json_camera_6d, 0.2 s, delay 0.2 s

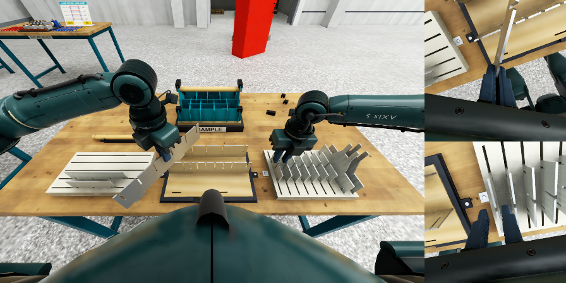R 231 59 497, 0 67 75, 100 0 0, 20. L -130 40 405, -1 67 75, 82 43 -38, 2. Base. Head 0 48. Camera 507, 0 -67 -74
{"right": {"position": [0.231, 0.059, 0.497], "rotation": [-0.002, -0.745, 0.667, 1.000, 0.001, 0.003], "gripper": 0.020}, "left": {"position": [-0.130, 0.040, 0.405], "rotation": [0.572, -0.609, 0.549, 0.820, 0.430, -0.378], "gripper": 0.002}, "base": [0.000, 0.000, 0.000], "head": [-0.001, 0.837]}

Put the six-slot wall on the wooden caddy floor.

{"right": {"position": [0.231, 0.059, 0.497], "rotation": [-0.002, -0.746, 0.666, 1.000, 0.001, 0.004], "gripper": 0.020}, "left": {"position": [-0.048, 0.073, 0.405], "rotation": [0.957, -0.213, 0.194, 0.289, 0.713, -0.639], "gripper": 0.000}, "base": [0.000, 0.000, 0.000], "head": [-0.001, 0.837]}
